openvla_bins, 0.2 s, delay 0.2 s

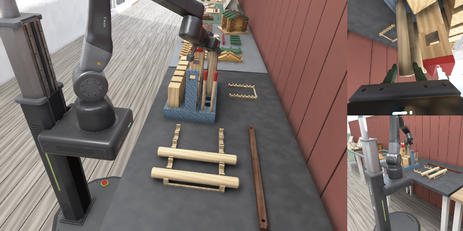R 180 -291 1092, 53 12 84, -76 -37 53, 43. Base. Camera 1454, 1 -83 -56

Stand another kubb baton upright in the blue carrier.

128 113 118 128 128 128 97 128 128 128
